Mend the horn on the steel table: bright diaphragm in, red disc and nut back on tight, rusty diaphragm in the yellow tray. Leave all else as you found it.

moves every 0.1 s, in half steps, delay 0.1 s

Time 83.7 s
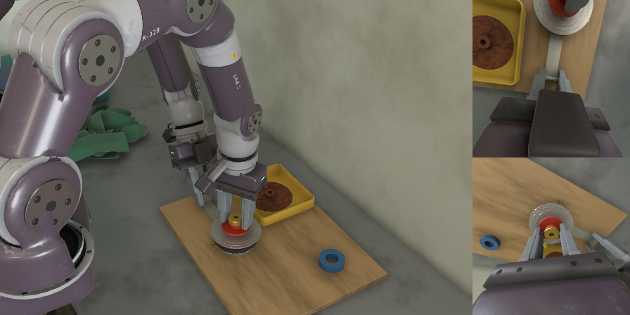C536 R503678446500600500407500536035e482559421 L489687474524588459413500451026e450573483

R498498501500398500500
R499498498502398499500
R499498498502398499500
R499498498500396500500
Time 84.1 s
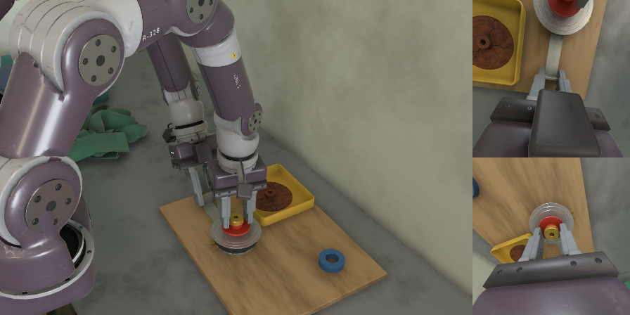C536 R503678446500600500408500461035e482559421 L489687474524588459413500451026e450573483

R497498499500398500500
R497498499500398500500
R499498498501398497500
R499498498502398499500
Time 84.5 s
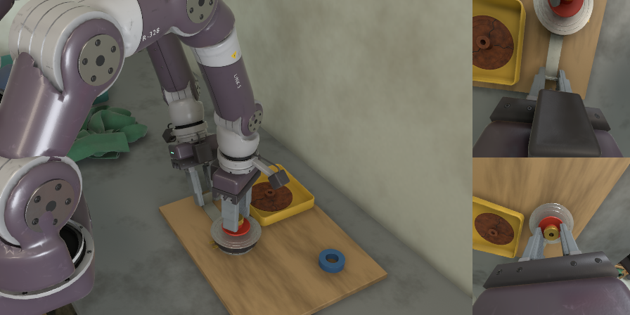C536 R503678446499600500462499407035e482559421 L489687474523588459413500451026e450573483

R499498498500412500465
R499500498500488500500
R497500499500566500500
R497500499500604500500
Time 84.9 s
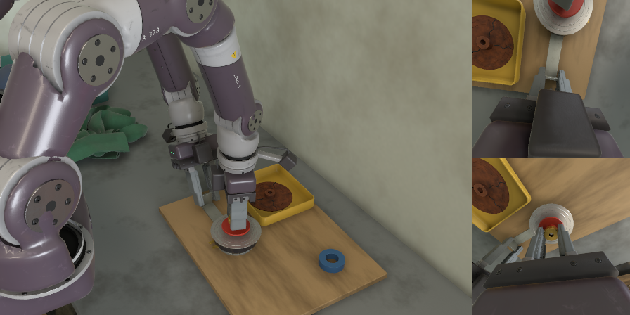C536 R503678446500600500511500401027e482559420 L489687474524588459413500451026e450573483

R497500499500612500500
R497500499500612500500
R498500501500610500500
R498500501500610500500
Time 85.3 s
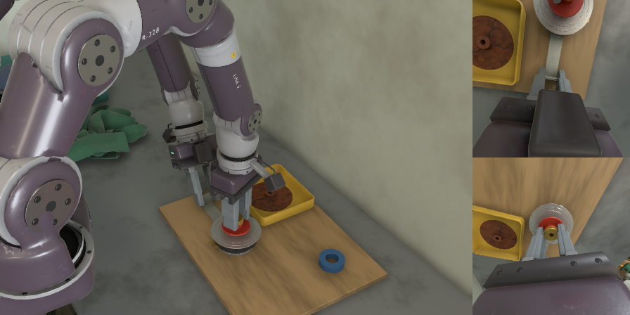C536 R503678446500600500435500424027e482559420 L489688474524588459413500451026e450573483

R498500501500610500500
R500500500500608500500
R500500500500610500500
R501500502500612500500
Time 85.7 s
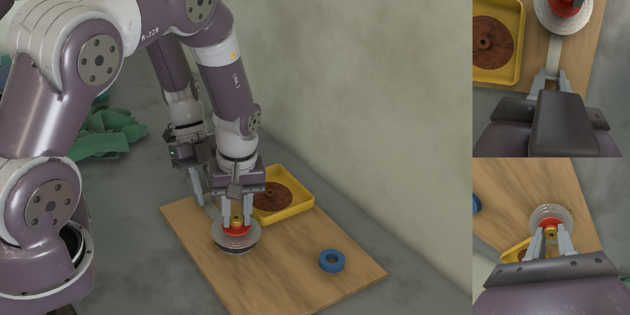C536 R503678446500600500400500496027e482559421 L489687474524588459413500451026e450573483

R501500502500610500500
R501500502500610500500
R501500502500610500500
R501500502502610499500
